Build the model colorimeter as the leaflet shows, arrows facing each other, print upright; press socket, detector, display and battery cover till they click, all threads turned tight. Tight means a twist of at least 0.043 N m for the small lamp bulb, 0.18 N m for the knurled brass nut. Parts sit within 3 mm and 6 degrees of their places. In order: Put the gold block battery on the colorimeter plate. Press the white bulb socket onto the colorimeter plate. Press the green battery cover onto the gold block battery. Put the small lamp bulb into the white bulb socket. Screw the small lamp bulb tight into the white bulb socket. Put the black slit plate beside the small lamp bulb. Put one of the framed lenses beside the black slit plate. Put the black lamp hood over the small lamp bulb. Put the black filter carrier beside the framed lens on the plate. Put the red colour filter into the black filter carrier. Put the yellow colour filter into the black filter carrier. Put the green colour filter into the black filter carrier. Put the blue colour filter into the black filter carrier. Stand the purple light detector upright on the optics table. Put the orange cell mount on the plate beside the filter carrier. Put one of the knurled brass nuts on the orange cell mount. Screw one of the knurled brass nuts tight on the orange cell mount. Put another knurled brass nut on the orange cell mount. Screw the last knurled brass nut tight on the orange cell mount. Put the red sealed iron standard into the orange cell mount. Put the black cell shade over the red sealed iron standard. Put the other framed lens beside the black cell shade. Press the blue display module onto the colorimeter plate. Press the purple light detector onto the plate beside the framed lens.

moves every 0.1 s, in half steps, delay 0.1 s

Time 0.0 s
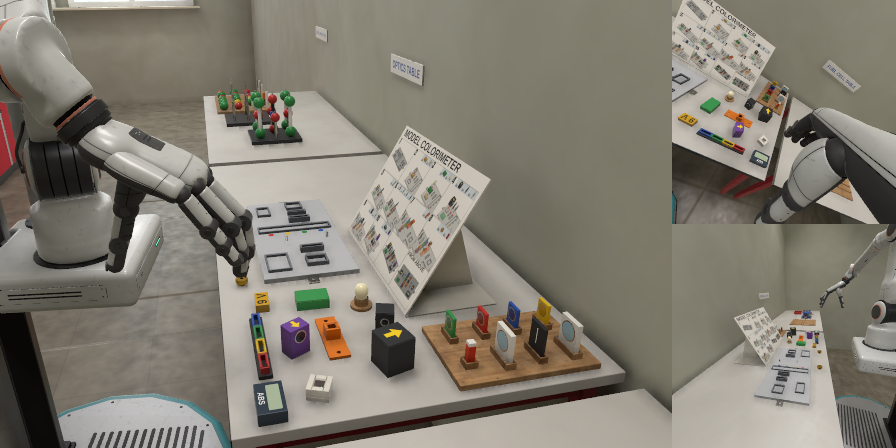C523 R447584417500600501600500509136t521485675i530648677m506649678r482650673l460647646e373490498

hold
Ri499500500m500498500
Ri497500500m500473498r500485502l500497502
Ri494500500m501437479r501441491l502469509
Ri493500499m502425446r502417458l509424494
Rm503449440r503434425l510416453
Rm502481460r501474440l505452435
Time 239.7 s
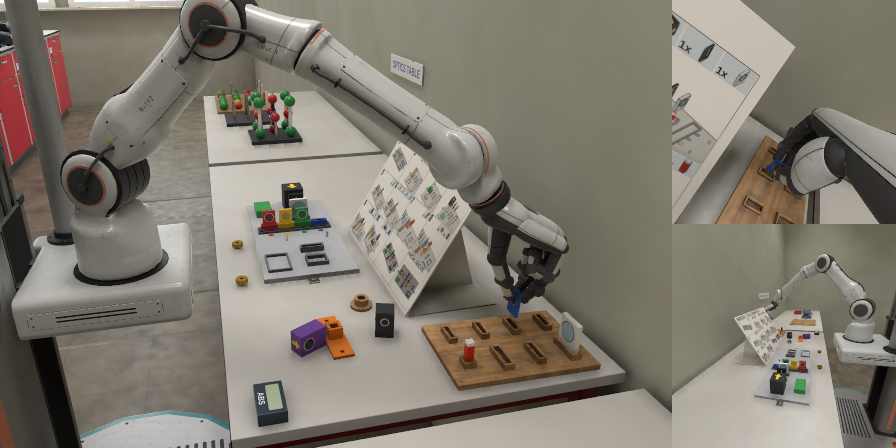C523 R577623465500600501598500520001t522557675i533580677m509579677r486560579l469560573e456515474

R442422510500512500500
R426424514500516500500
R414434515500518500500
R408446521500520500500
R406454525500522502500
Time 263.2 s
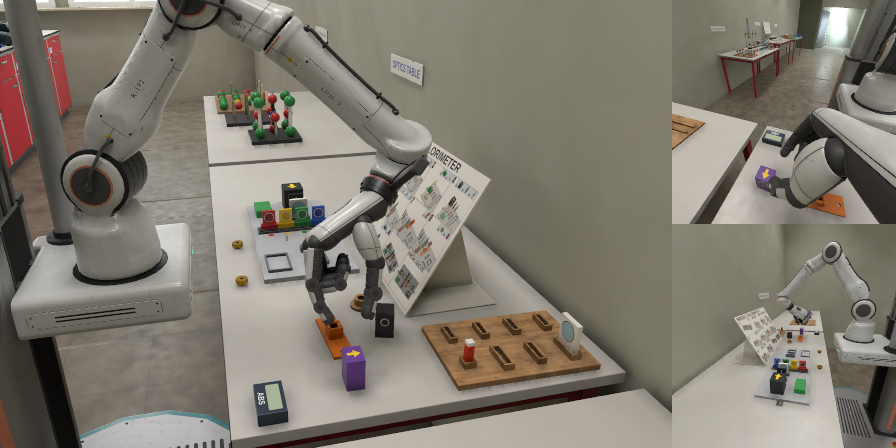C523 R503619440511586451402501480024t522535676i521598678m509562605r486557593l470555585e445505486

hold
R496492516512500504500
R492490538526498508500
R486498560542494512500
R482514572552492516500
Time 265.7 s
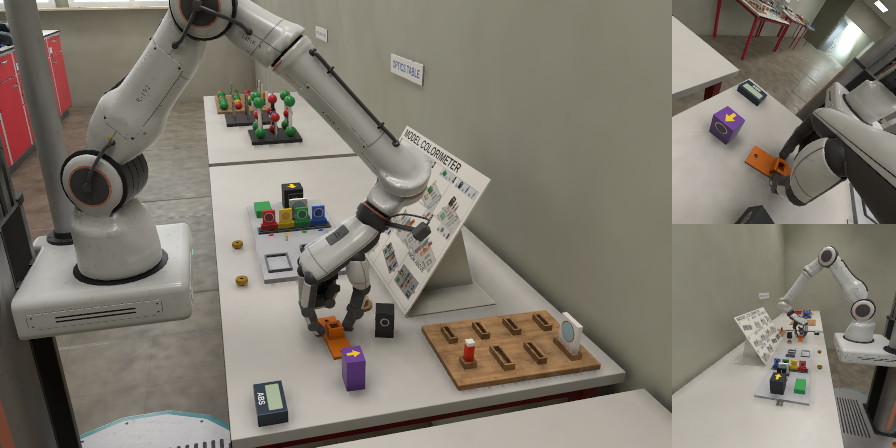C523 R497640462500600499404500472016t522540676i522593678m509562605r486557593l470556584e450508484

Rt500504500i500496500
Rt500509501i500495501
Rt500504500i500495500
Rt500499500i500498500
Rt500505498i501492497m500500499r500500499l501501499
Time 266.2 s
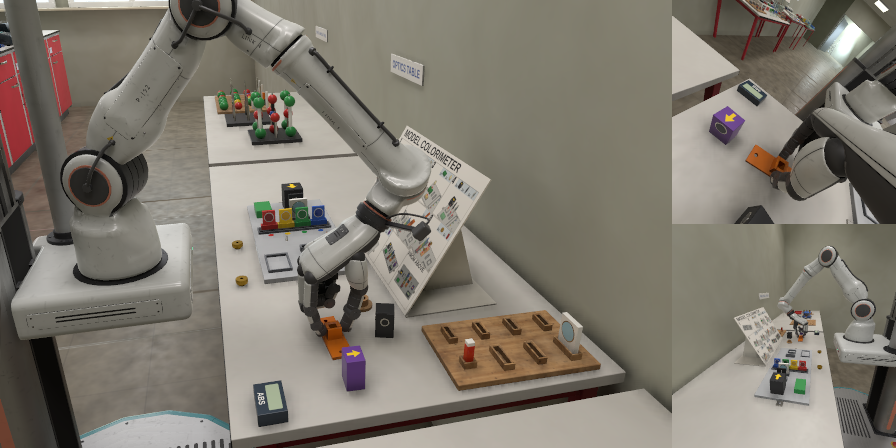C523 R497640462500600500404500472010t522544677i522589679m509562605r486557593l469555585e450508484

Rt501513496i502487495m500499495r500500496l501501496
Rt501518495i502484495
Rm500500495r500500496l501501496
R498492500m500500495r500500496l501501496
R498484500t502516495r500501496
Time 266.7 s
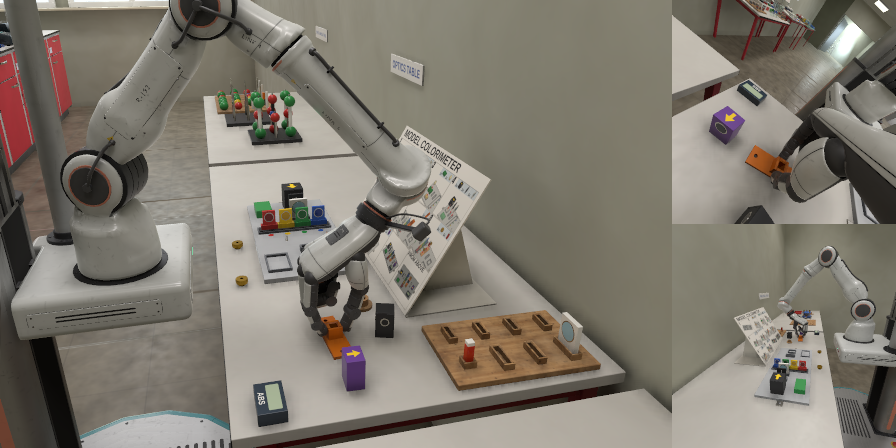C523 R497640462500600500404500472008t521545676i522587678m509562599r486557588l470557580e450508484

R498478500m500500496r500501496l500501497
R498476500m500500496r500501496l500501497
R498484500
Rm500500496r499501497l500501497
hold
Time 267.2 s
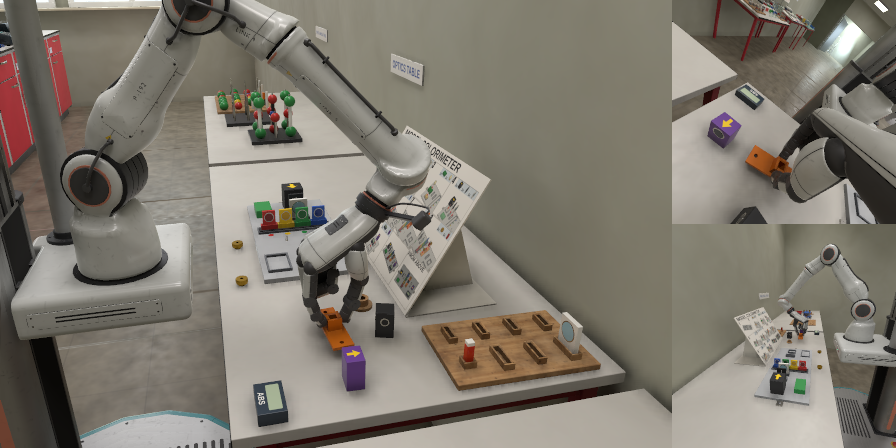C523 R497636462500600500404500472008t521545676i522587678m509562593r486558583l470558575e447506484

Rm500501497r500502498l500501498
R498496502
R496482520500492500500m500502499r500502498
R492468544500482500500
R488466572500468500500
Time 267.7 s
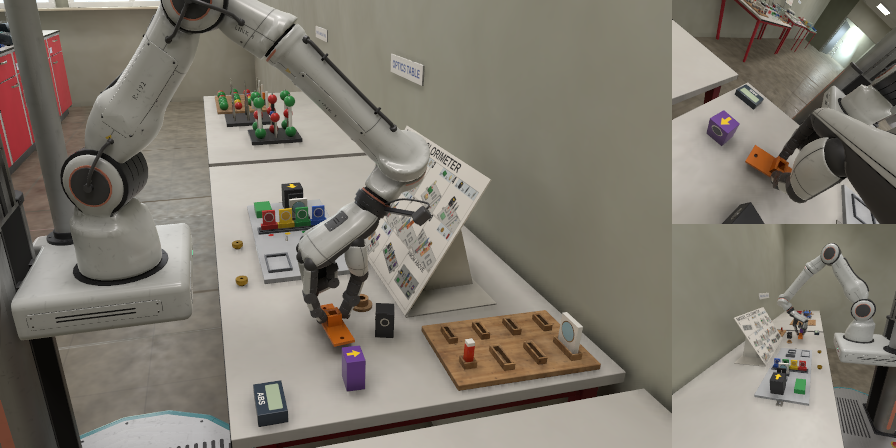C523 R496633467501600500406500466009t521545676i522587678m510564589r486561579l469559572e445504486

R483474594500460500500
R481480606500456502500
R481486606500456502500
R481490604500454500500
R481492606502454500500
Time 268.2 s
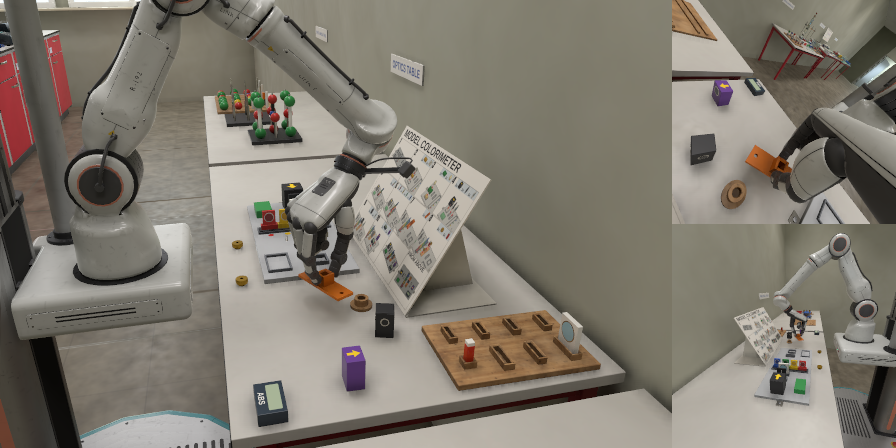C523 R492628491500600499425499434009t521545676i522587678m510564589r486561579l469559572e437500497

R481492606502456500500
R481494606502456500500
R481496606502454502500
R481500604502454502500
R481502606502454500500
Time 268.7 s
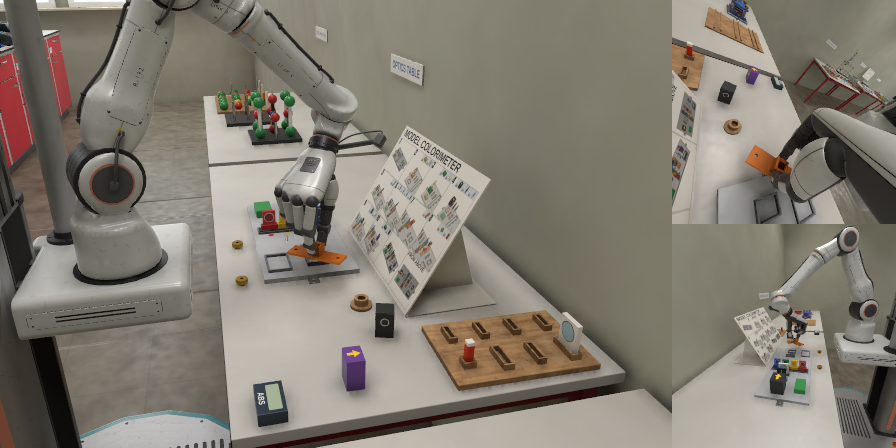C523 R488627520500600498459498409009t521545676i522587678m510564589r486561579l469559572e429499508

R481502606502454500500
R483502606502454500500
R483506604502456500500
R485510598504458500500
R485514590504460500500
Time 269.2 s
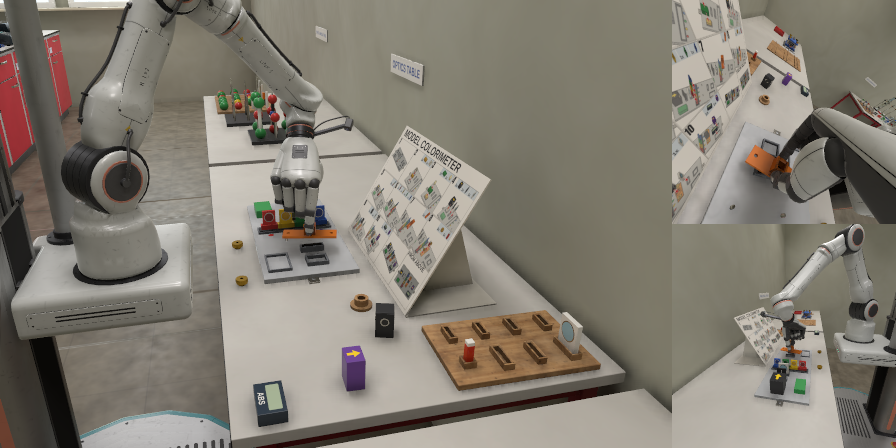C523 R482629551501600498505498400009t521545676i522587678m510564589r486561579l469559572e424502523

R490516566502470500500
R494518540502482500500
R498512516504492500500
hold
hold
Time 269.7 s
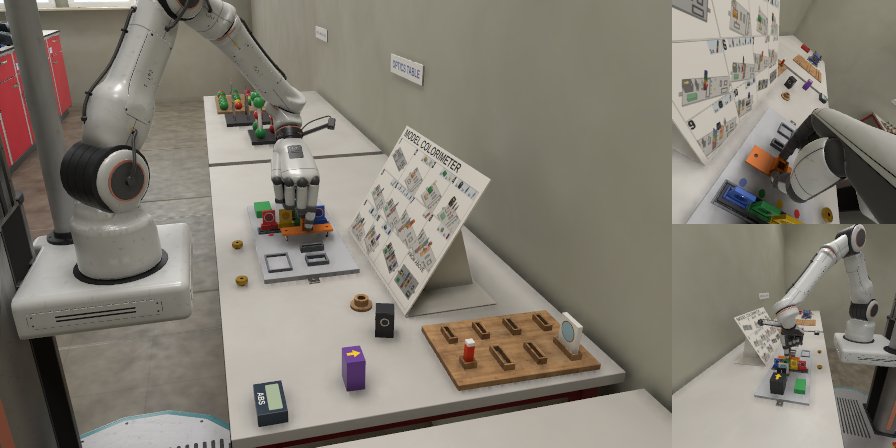C523 R481632562501600498521498402009t521545676i522587678m510564589r486561579l469559572e423504528

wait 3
R500498498
hold
R500498496
R500498496
R500498498
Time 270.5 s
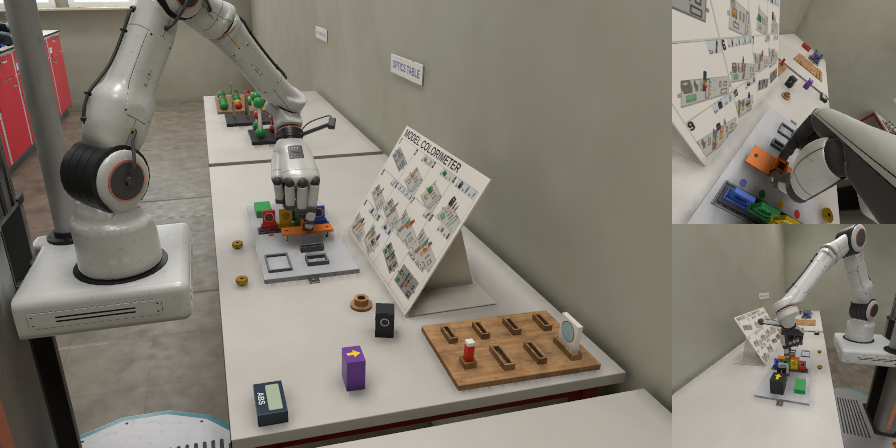C523 R481632562501600499521499402009t521545676i522587678m510564589r486561579l469559572e423504527

hold
R500500498
R498504498
R498508498
R498508500
R500506500
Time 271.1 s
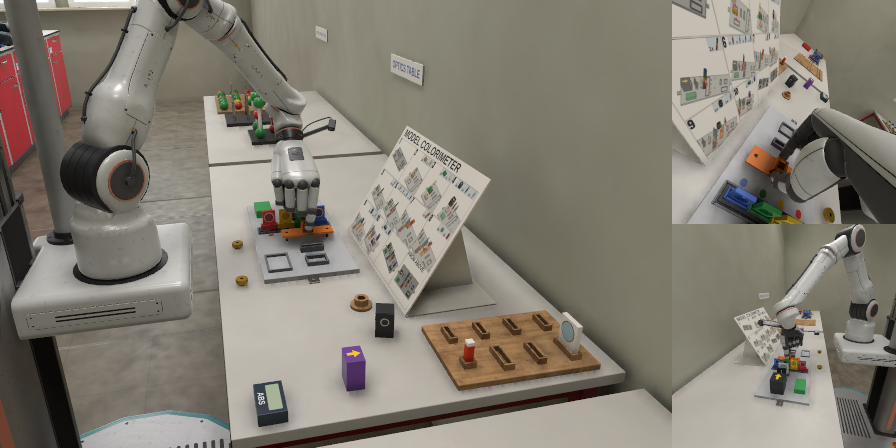C523 R481634562501600499520499402009t521545676i522587678m510564589r486561579l469559572e423504528

R500506498
R498508498
R498508498
R500506498
R500506498
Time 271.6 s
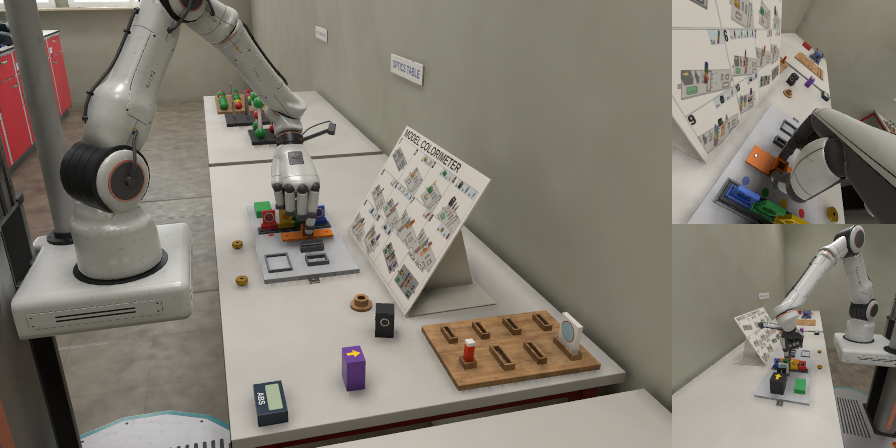C523 R481636562501600499520499402009t521545676i522587678m510564589r486561579l469559572e424505529

R500508498
R498508498
R498506498
R500498498
hold
hold
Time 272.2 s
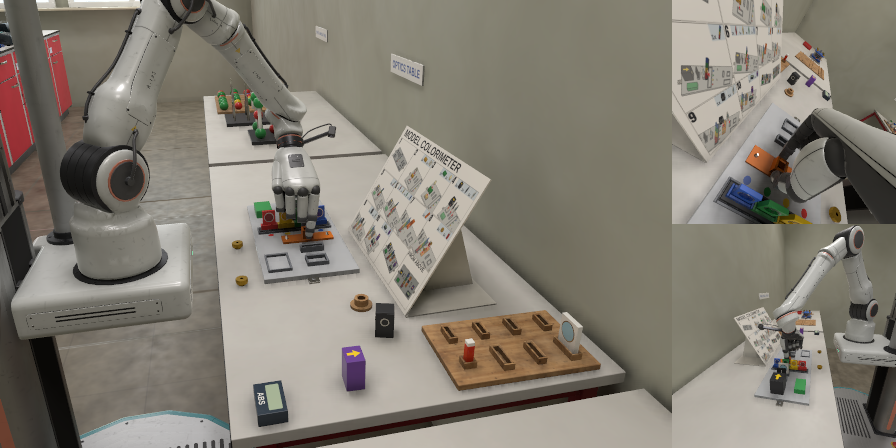C523 R481638562501600499521499402009t521545676i522587678m510564589r486561579l469559572e425506530

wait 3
Rt502513497i502486496
Rt501505499i501494499
R498498498500500502500t500499500i500501500
R498500498
Rt500499500i500502500
Rt500498500i500502500
Rt500496500i499505500m500500501r500500501l500500501
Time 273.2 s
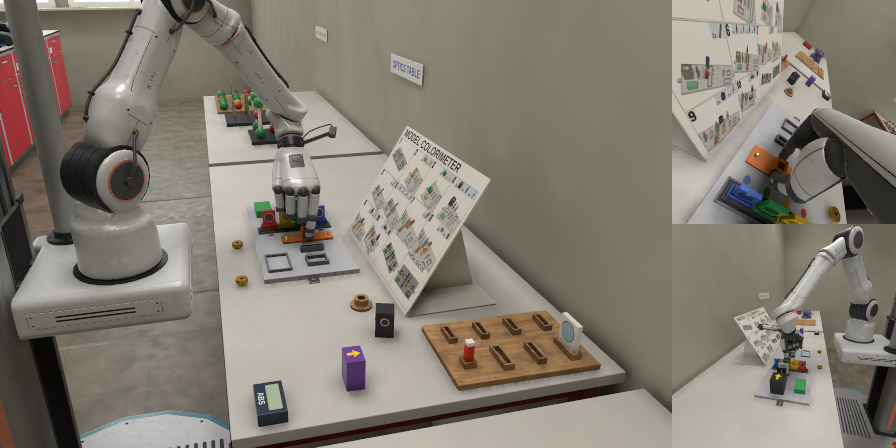C523 R481638562500600499520499402012t521543676i522590678m510564589r486561579l469559572e425506530

Rt500494500i499506500m500501505r500499502l500499502
Rt500496500m500498509r500497509l501497507
Rm499499505r500498506l501498505
Rm499499508l501498507
R500492498m499499508r500498505l501499506
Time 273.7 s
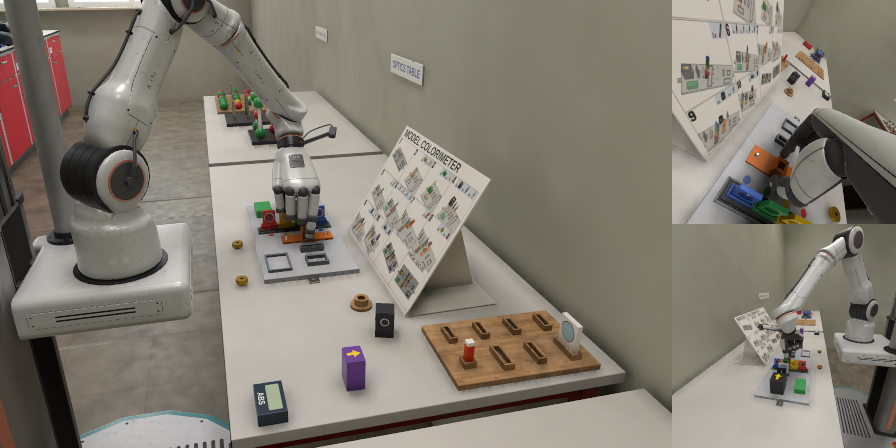C523 R481638562500600499520499402020t521538676i521596678m509562597r486558587l469557578e425506530

R500486498
R500474498r500499504
R498466498m500501502r500500502l500500501
R498466498r500501502
R500472498
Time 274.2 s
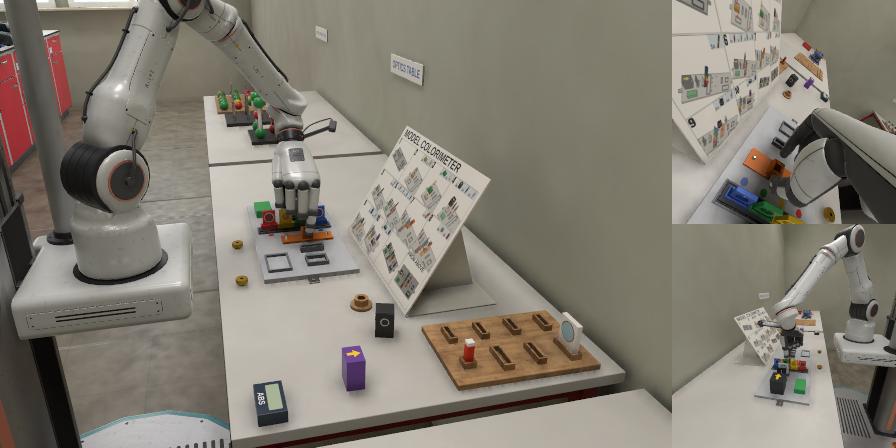C523 R481633562500600499520499402020t521537676i521597678m509561604r486556592l470556584e423504528

R500482498
hold
hold
hold
R486494480500508500500t500498500i500501499
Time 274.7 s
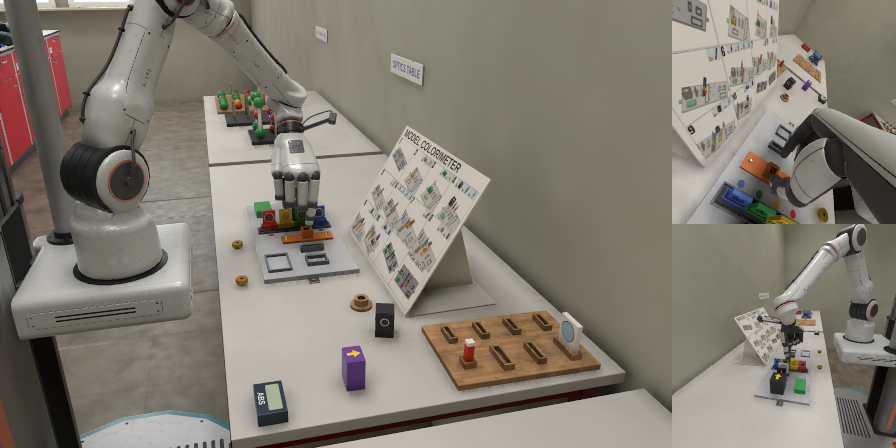C523 R481629562500600499521499402021t521537676i521597678m509562605r486557593l469556584e422503526

R474490458500516500500
R460490436500526498500
R452492424500532500500
R447496416500536500500
R447498414500538500500
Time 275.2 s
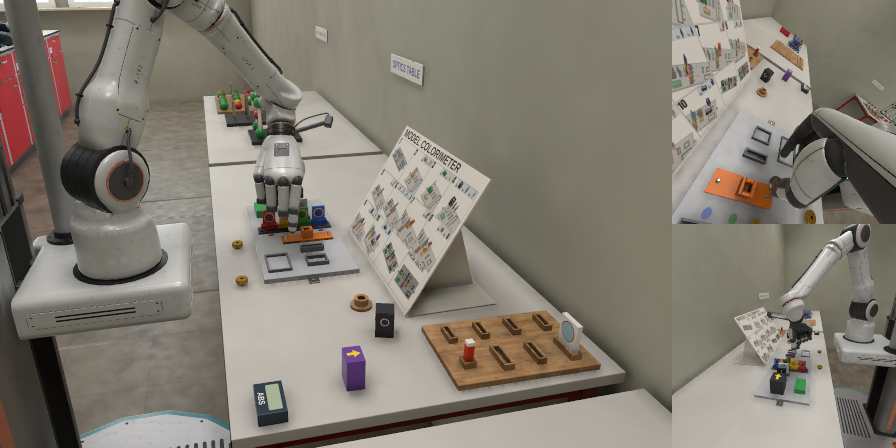C523 R472627548501600500500500400023t521535676i522597677m509562606r486557593l469556584e419499519

R447502416500536502500
R447504416500536502500
R447508414498538502500
R449510414498538502500
R451516418498534502500
